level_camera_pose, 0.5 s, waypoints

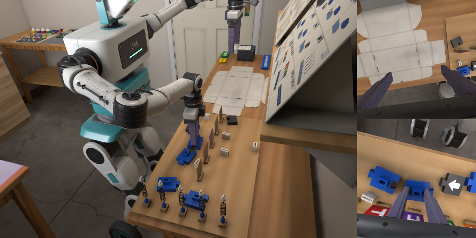R 15 660 818, 0 100 0, 26 0 97, 39. L 232 417 1199, 0 100 0, -37 0 -93, 128. Base. Camera 700, -5 56 83, 100 8 0
R504665455500600500526500597039 L558604550500600500463500407128 B500500500

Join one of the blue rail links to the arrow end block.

R504665455500600500526500597001
